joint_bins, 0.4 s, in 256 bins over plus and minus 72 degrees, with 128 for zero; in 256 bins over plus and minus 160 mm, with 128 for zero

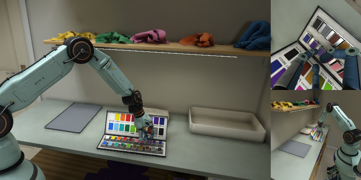R joints 44 46 91 -27 20 -120, 399 -487 860, 8 -40 -92, -18 90 -40, 10, tips 0 0 148, 16 9 108, -17 9 109. Torso joints 289. Base. Camera -494 -592 1476, 91 20 -36, 22 -98 2

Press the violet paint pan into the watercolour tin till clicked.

130 136 120 130 128 125 17 128 129 127 128 128 128 128 128 128 128 128 128 128
